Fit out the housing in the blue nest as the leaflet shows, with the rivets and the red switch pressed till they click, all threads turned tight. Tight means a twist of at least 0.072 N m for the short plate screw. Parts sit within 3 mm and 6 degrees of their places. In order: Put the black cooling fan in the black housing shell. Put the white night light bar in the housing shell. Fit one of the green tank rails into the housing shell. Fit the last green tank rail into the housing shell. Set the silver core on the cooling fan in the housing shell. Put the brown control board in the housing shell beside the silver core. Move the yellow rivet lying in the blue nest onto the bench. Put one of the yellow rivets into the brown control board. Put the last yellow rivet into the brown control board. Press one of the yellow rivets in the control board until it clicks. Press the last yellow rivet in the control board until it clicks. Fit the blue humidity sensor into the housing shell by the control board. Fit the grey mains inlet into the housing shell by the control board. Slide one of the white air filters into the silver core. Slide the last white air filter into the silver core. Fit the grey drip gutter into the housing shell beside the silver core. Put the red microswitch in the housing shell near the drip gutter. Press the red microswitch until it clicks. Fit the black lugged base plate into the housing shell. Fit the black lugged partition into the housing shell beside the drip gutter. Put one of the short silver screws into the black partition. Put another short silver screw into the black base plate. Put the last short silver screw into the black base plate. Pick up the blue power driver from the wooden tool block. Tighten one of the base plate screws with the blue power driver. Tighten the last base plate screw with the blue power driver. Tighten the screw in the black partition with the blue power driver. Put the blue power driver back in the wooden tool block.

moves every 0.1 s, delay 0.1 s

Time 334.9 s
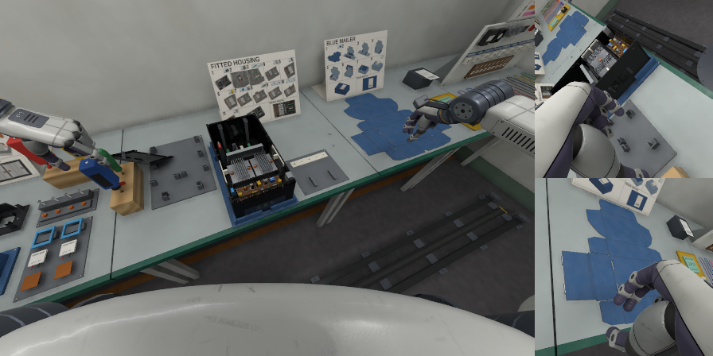C554 R622607369503600504525495597027t515526624i524567625m507567625r490540566l479539559e635555264 L389586321495600500401495484048t515496625i515410626m506457575r490460566l478461560e357551241 E500554

R487480450498496501500 L484500529500483509500t500487500i500511500
R486481449498495501500 L484500530500482509500t500489500i500511500
R486480448498495501500 L483501531500482510500t500491500i500512500
R486479447498495501500 L483503531499482510500t500492500i500512500
R485479447498496501500 L484506531499482510500t500491500i500513500
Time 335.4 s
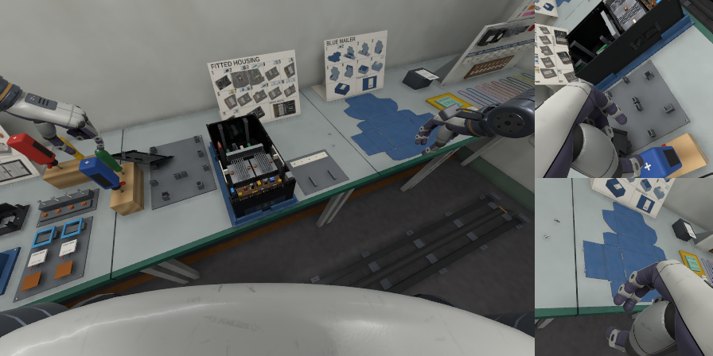C554 R615597344501600503518497598027t515526624i524567625m507567625r490540566l479539559e640552243 L381586335480598495412480456024t515480625i515425626m506457575r490460566l478461560e358549250 E500554

R486480449498496501500 L484509531498482510500t500491500i500506500
R486481451498496501500e498501458 L483512531498482510500t500496500i500506500
R488483456498496501500e495504462 L483515532497482509500t500496500e509493528
R490486464498496500500 L483519532496482509500t501495498i501507498m500500499r500500499
R493490475 L483522532496482509500t500498500i500501500m500499500r500499500
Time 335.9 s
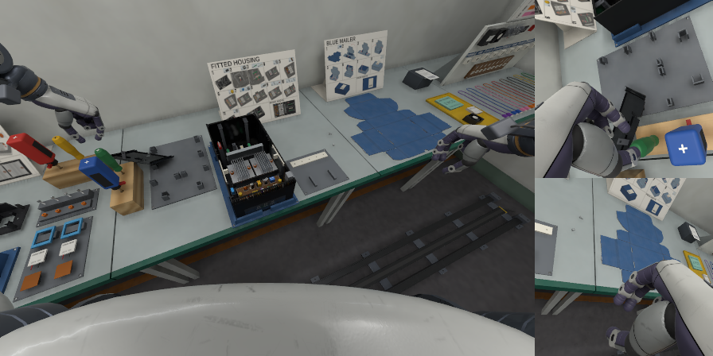C554 R608587320500600501511499599027t515526624i524567625m507567625r490540566l479539559e639552222 L372591350469593482434466433009t515471625i515437626m506457574r490460566l478461560e362547263 E500554

R497496488 L483527532495482509500r500499500
R499499497 L482529532495482509500r500500501
L482529532495482508500
L483529531495483508500m500501500
L484531530495484508500
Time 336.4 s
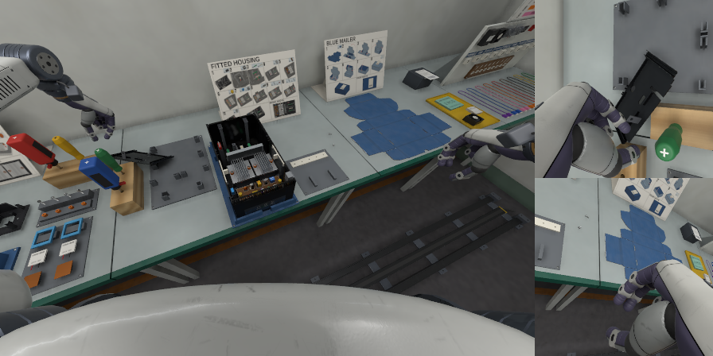C554 R607586316501600500510500600027t515526624i524567625m507567625r490540566l479539559e638552216 L363604365465586464464452420008t515469625i515437626m506456574r490460566l478461560e370547282 E500554

L486533525496487507500
L491533515498492504500
L496527505499497502500
L499515500
hold
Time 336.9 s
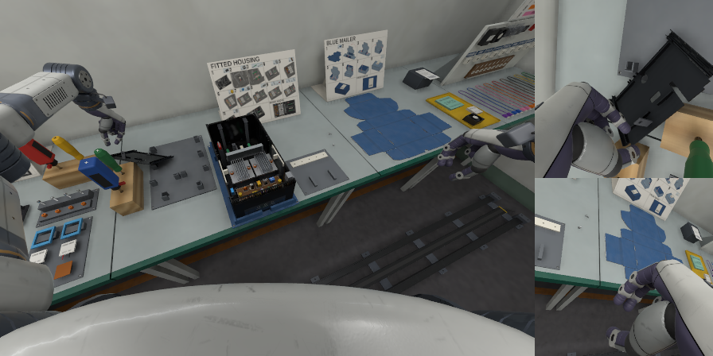C554 R607586316501600500510500600027t515526624i524567625m507567625r490540566l479539559e638552216 L358618373465581454480445419007t515469625i515437626m506457575r490460567l478461560e383553298 E500554

hold
hold
L500508505
L500516510499500500500
L501522513
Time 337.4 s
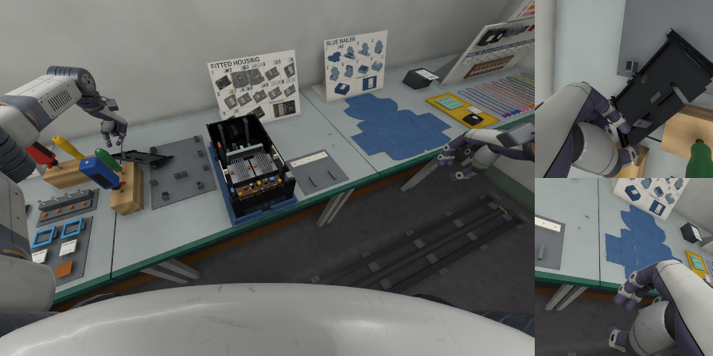C554 R607586316500600500510500600027t515526624i524567625m507567625r490540566l479539559e638552217 L358620374465582454480445419007t515469625i515437626m506457575r490460567l478461560e384554299 E500554

L501522512498500500500
L500519505
L500516498
L497512493
L497512492
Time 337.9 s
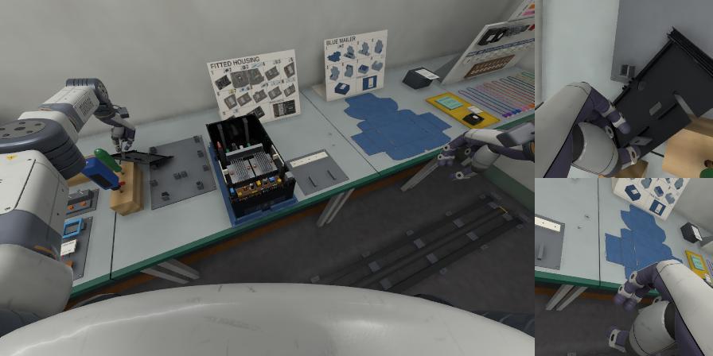C554 R607586316500600500510500600027t515526624i524567625m507567625r490540566l479539559e637552216 L358630377465580452480443420007t515469625i515437626m506457575r490460567l478461560e396562307 E500554

L498511492
L500511493
L500507496e494498495
hold
hold
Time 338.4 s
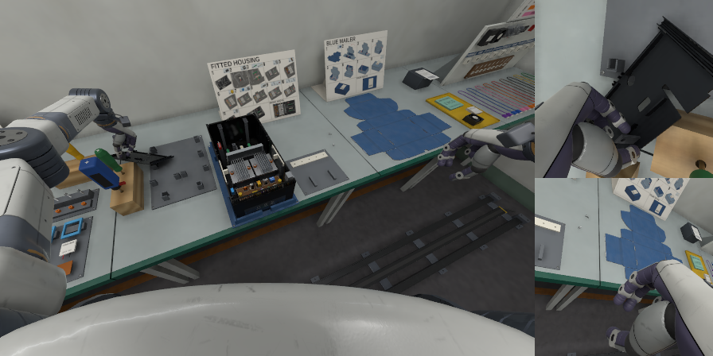C554 R607586316500600500510500600027t515526624i524567625m507567625r490540566l479539559e638552216 L358634374465580452480444420007t515469625i515437626m506457575r490460567l478461560e390563303 E500554

hold
L500500500t500494500i501506500
hold
Lt500494500i501507500
Lt500494500i500506500
Lt500495498i500507498r500500499
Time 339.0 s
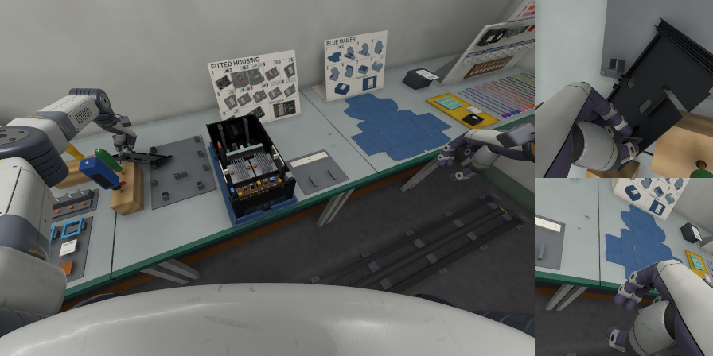C554 R607586316500600500510500600027t515526624i524567625m507567625r490540566l479539559e638552217 L358634374465581452480444420000t515464625i516442627m506457574r490460567l478461560e390562303 E500554

Lt501489496i502513495m500500497r500500497l501500498
Lt502483493i504518492
Lt502482493i503518492m500500497r500500497l501499497
L500499500m500500497r500500497
L500496499m500500497r500500497l501500498
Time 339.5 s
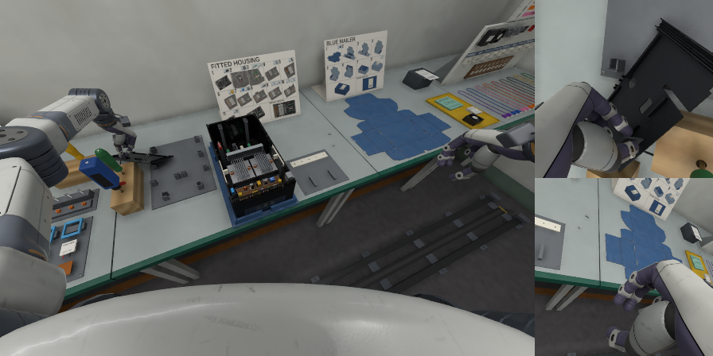C554 R607586316500600500510500600027t515526624i524567625m507567625r490540566l479539559e638552217 L358634374465581452480444420000t516464625i517442626m506457571r490460564l479461557e390562303 E500554

R500500500 L500491497m500500497r500500497l500500498
L499483496
L500476497m500500497r500499497l500500498
L503468500
L506464502m500500497r500499497l500499498
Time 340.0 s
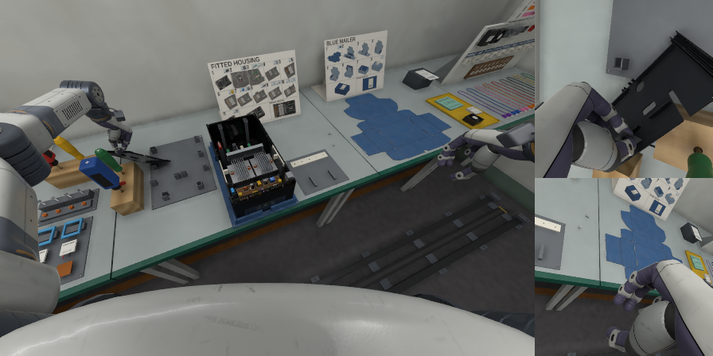C554 R607586316501600500510500600027t515526624i524567625m507567625r490540566l479539559e638552216 L358627373465581452480444420000t515459623i516447625m506456567r490459559l479460554e386559300 E500554

L506466504
L505472503m500499498r500499498l500499498
L503484502
L501494500
Lm500499499r499498499l500499500
